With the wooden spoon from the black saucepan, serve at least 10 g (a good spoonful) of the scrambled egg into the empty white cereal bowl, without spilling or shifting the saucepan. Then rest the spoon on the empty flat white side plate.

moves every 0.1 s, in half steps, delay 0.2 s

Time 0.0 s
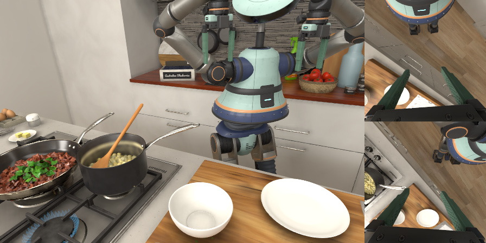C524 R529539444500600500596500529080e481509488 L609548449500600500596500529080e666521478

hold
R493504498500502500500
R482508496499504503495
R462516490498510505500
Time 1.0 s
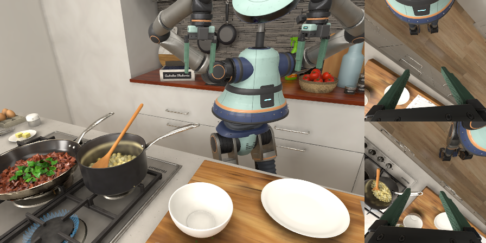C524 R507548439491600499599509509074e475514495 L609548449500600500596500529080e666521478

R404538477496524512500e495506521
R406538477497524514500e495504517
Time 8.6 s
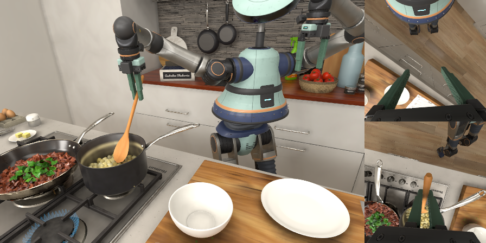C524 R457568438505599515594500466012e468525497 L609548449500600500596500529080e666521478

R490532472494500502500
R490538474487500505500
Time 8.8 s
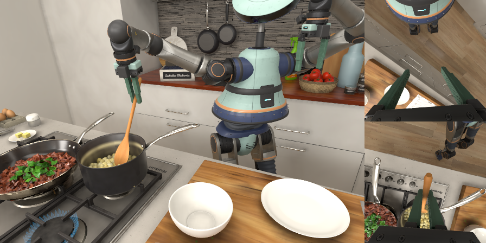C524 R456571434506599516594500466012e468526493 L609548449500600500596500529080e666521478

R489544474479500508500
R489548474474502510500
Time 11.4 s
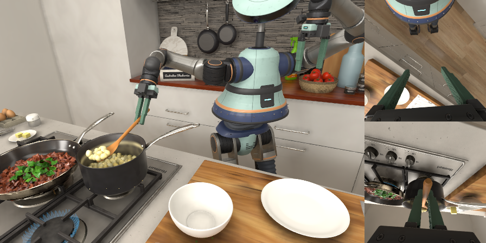C524 R457589436478576439594500466012e473548544 L609548449500600500596500529080e666521478

Re499534503
R500498500498500501500
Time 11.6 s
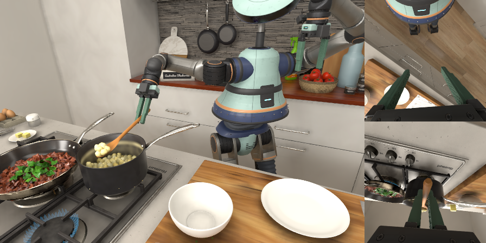C524 R457589436477573436594500466012e473555546 L609548449500600500596500529080e666521478

R500498500
hold
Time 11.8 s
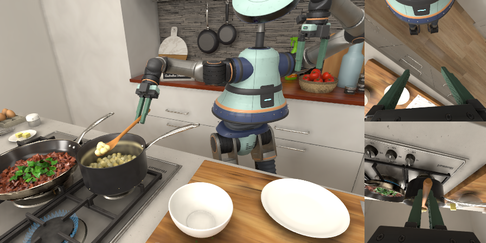C524 R457589436477573436594500466012e473556546 L609548449500600500596500529080e666521478

hold
hold
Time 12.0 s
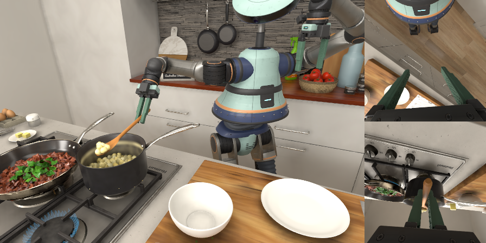C524 R457589436477573436594500466012e473556546 L609548449500600500596500529080e666521478

hold
hold
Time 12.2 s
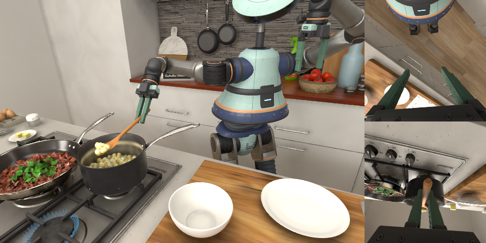C524 R457589436477573436594500466012e473556546 L609548449500600500596500529080e666521478

hold
hold
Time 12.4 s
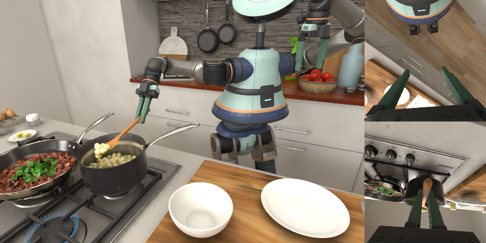C524 R457589436477573436594500466012e473556546 L609548449500600500596500529080e666521478

hold
hold
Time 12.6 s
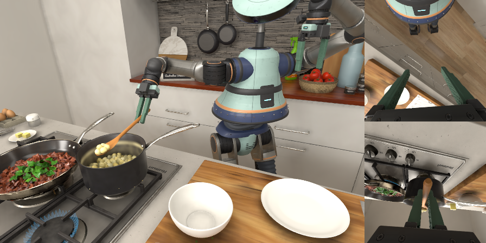C524 R457589436477573436594500466012e473556546 L609548449500600500596500529080e666521478

hold
hold
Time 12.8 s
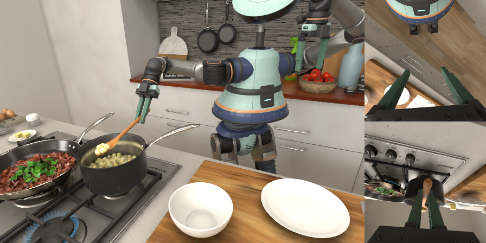C524 R457589436477573436594500466012e473556546 L609548449500600500596500529080e666521478

hold
R502494499498500501500
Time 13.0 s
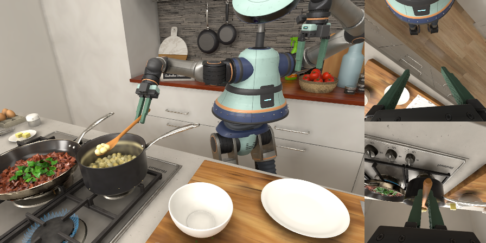C524 R457589436477573436594500466012e473556546 L609548449500600500596500529080e666521478

R504490499496500501500
R508482497495500504500e500510500
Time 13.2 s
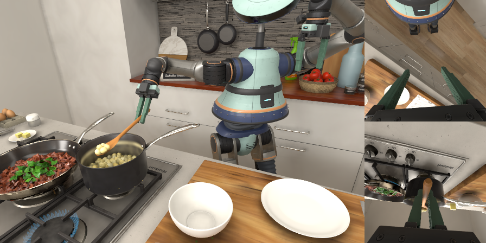C524 R457588436477573436594500466012e473556546 L609548449500600500596500529080e666521478

R509476495495500504500e497512499
R514470491493498505500e497510497
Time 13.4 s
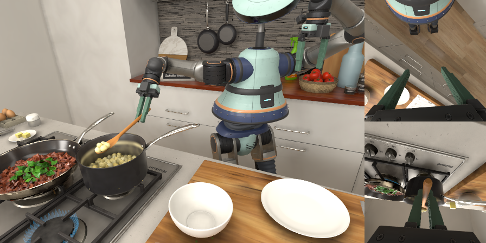C524 R458587436476571434594501466012e473557546 L609548449500600500596500529080e666521478

R520468486491496505500e493518492
R527470482492494503500e487526481
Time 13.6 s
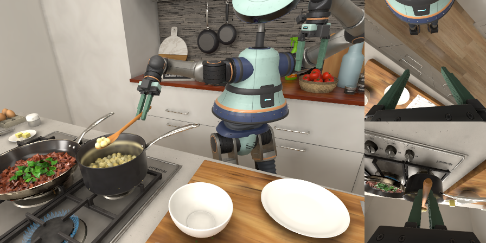C524 R459583435475569433594501467012e473558545 L609548449500600500596500529080e666521478

R534474477494494502500e483514472
R542482470494492502500e483500470
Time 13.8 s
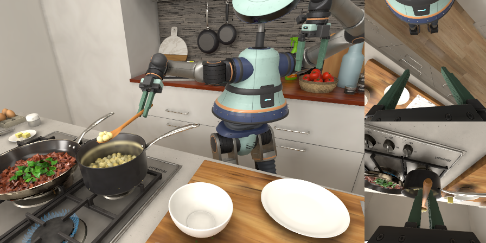C524 R462580433476567430595502469012e472561544 L609548449500600500596500529080e666521478

R550488463496490501500e479492465
R557494458498488501500e475490454
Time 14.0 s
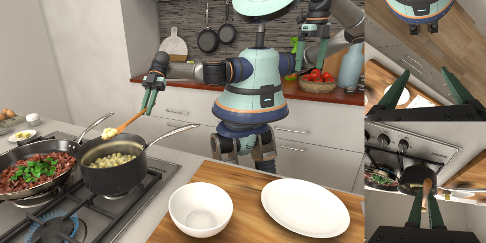C524 R468578429478565428596502472012e470561540 L609548449500600500596500529080e666521478

R557498458498488501500e477490449
R558500455498488501500e478482446
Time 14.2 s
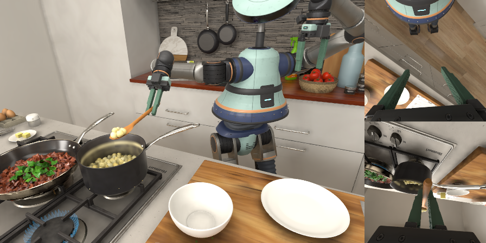C524 R472577426480565427597502475012e467559535 L609548449500600500596500529080e666521478

R558500455500486500500e480476446
R558500455500486500500e482482438
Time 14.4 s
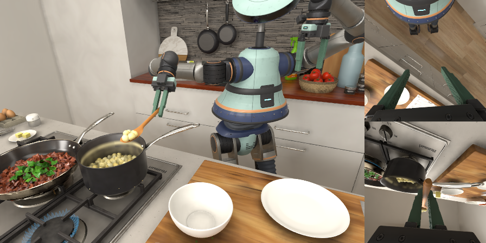C524 R479577421483565426598502479012e464558529 L609548449500600500596500529080e666521478

R558500455500488500500e482492432
R554504457502490499500
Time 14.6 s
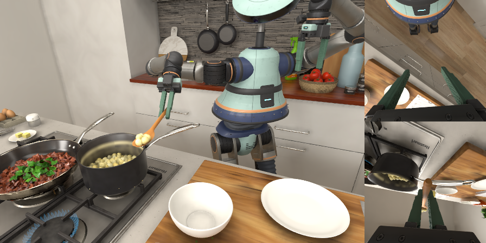C524 R485577416487565425599502485012e462555523 L609548449500600500596500529080e666521478

R550506461504490499500
R544510469506490500500
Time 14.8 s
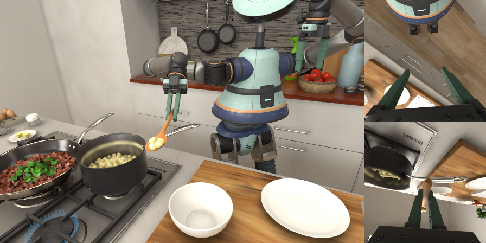C524 R491578411490566426599502489012e460555515 L609548449500600500596500529080e666521478

R539514473511492500500
R534518477515492499500
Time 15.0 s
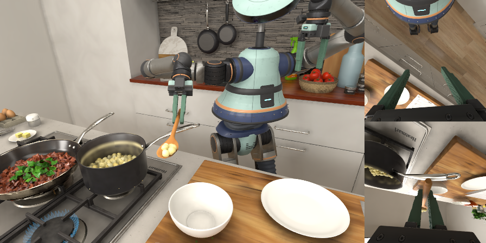C524 R496579408493568427600502492012e459554508 L609548449500600500596500529080e666521478

R529520481516494498500
R526520484518496498500
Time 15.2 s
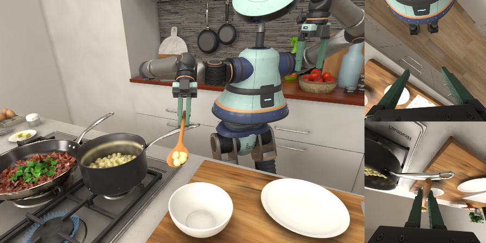C524 R500581405495572431600503495012e459554500 L609548449500600500596500529080e666521478

R524520483520496497500
R522514484521498492500
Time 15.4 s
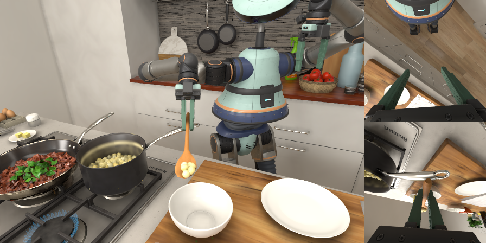C524 R503583403497577436600502497012e460555494 L609548449500600500596500529080e666521478

R522510484519500489500
R518502485520502484500
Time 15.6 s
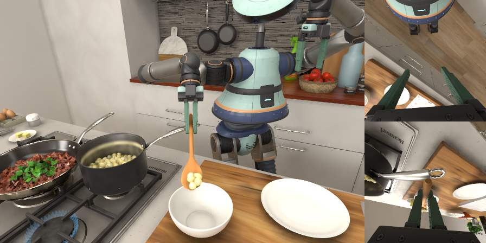C524 R505585401499582443600500498012e461556487 L609548449500600500596500529080e666521478

R517498488520506480500
R514490486522508477500
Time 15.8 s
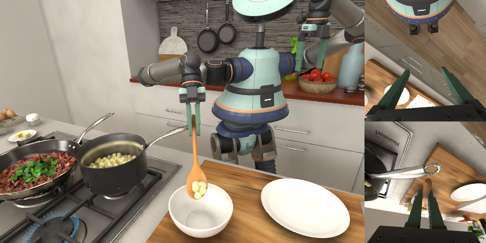C524 R507585399504586449600494497012e462557482 L609548449500600500596500529080e666521478

R512484487523510475500
R512480485520512474500
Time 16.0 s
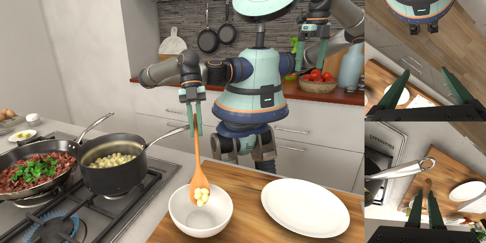C524 R509585398510590457599486493012e463557477 L609548449500600500596500529080e666521478

R511478483520514474500
R509476484521514475500
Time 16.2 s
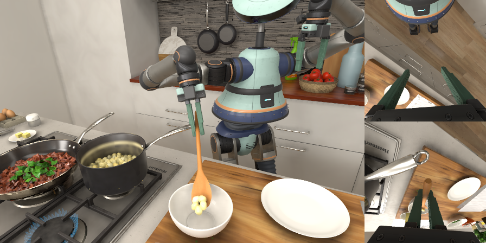C524 R510582396519592465596475485012e465558473 L609548449500600500596500529080e666521478

R508472482522514477500
R506470481520514478500e524494461
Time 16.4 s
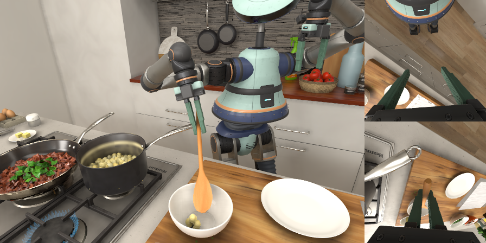C524 R511580395524592470593469480012e467558468 L609548449500600500596500529080e666521478

R506474481518514479500e524488466
R502480482515512482500
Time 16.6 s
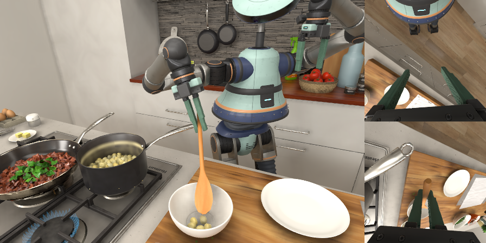C524 R512576392531592476589463472012e470558463 L609548449500600500596500528080e666521478

R501484485512510485500
R500488489509508488500
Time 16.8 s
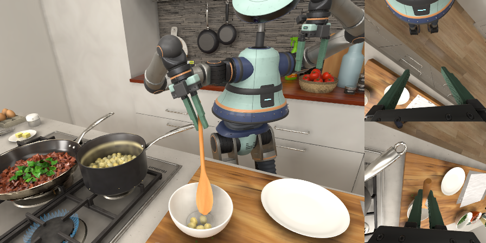C524 R512574390536591480584459465012e472557460 L609548449500600500596500529080e666521478

R500492494506504494500
hold
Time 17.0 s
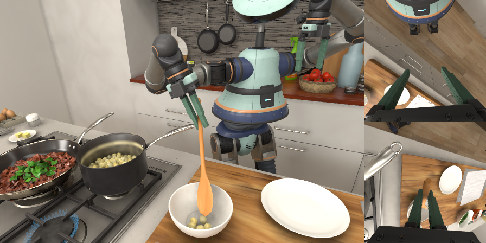C524 R512573389540590483581456461012e474557458 L609548448500600500596500529080e666521478

R499498498
hold
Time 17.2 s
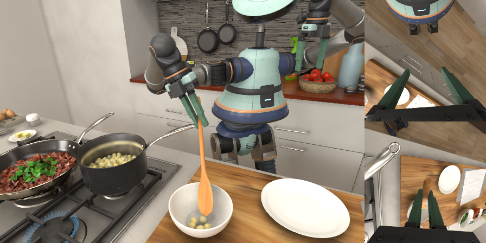C524 R512572389541590484581456460012e474557458 L609548449500600500596500529080e666521478

hold
R501500504496500501500
R503500509493500505500
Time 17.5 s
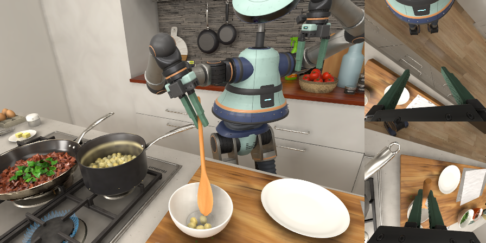C524 R512572389541590484581456460012e474557458 L609548449500600500596500529080e666521478

R504498516487498511500
R506498521482496515500
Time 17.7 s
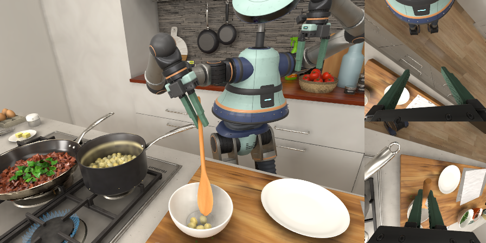C524 R512572389540590482581456461012e473557459 L609548448500600500596500529080e666521478

R504500524477494519500
R503502525473494520500
